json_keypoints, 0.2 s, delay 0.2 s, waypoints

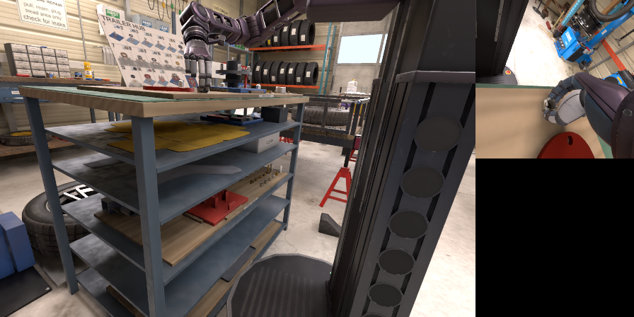R 362 10 886, 1 0 -100, -55 83 0, 22, tips 13 21 104, 20 56 105, 6 56 105, -8 35 48, -18 34 43. Base. Camera 86 562 891, 28 -91 -30, -95 -31 5
{"arm": {"points": [360.8, 10.3, 1006.5, 373.1, -7.2, 886.6, 349.9, 27.8, 886.4], "thumb": [12.7, 21.1, 104.1], "index": [20.1, 55.6, 105.3], "middle": [5.7, 55.9, 105.1], "ring": [-7.9, 34.7, 47.6], "little": [-18.0, 34.2, 43.3]}, "base": [0.0, 0.0, 0.000]}

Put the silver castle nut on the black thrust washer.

{"arm": {"points": [361.1, 10.3, 1024.2, 369.4, -1.1, 904.2, 354.3, 21.6, 904.1], "thumb": [14.4, 37.5, 99.4], "index": [18.9, 47.1, 103.0], "middle": [5.2, 47.8, 102.1], "ring": [-7.9, 34.8, 47.3], "little": [-17.7, 34.2, 43.3]}, "base": [-0.1, 0.0, 0.000]}
